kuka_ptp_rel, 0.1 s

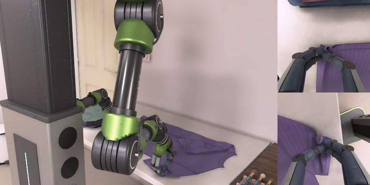R joints -18 -34 120 -27 -55 -134, 297 -193 15, -1 0 -100, -95 31 1, 0, tips 0 -4 140, 12 5 143, -12 7 143. L joints 14 -4 97 22 -60 144, 493 284 15, -1 0 -100, 96 -29 -1, 0, tips 0 4 140, 12 -8 144, -12 -8 144. Torso joints 671. Base. Camera -492 -629 590, 79 56 -25, 58 -81 1

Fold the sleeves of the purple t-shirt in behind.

R: PTP_REL {A1 0.31, A2 -0.22, A3 1.29, A4 0.47, A5 -0.81, A6 -0.90}
L: PTP_REL {A1 0.02, A2 -0.06, A3 0.57, A4 -0.09, A5 -0.47, A6 0.19}
